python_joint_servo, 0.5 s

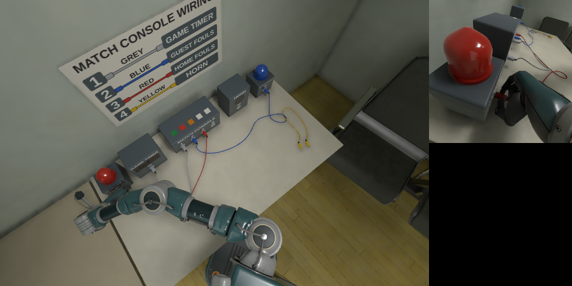R joints 86 1 -117 44 -103 100 -6, 664 -118 33, 34 -23 -91, -54 -84 1, 2, tips 15 36 105, 18 59 108, 6 45 63, -10 43 56, -22 41 51. Torso joints 613. Base. Camera 164 -135 1042, 18 -33 -92, -92 -38 -4
arm.servo_j([1.493, 0.023, -2.045, 0.761, -1.797, 1.750, -0.108])
arm.gripper.move(0.002)
arm.move_thumb(0.015, 0.036, 0.105)
arm.move_index(0.018, 0.059, 0.108)
arm.move_middle(0.006, 0.045, 0.063)
arm.move_ring(-0.010, 0.043, 0.056)
arm.move_little(-0.022, 0.041, 0.051)
torso.move(0.613)
base.move(0.000, 0.000, 0.000)

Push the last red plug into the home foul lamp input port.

arm.servo_j([1.485, 0.006, -2.048, 0.705, -1.803, 1.739, -0.142])
arm.gripper.move(0.000)
arm.move_thumb(0.021, 0.050, 0.098)
arm.move_index(0.022, 0.042, 0.097)
arm.move_ring(-0.010, 0.043, 0.057)
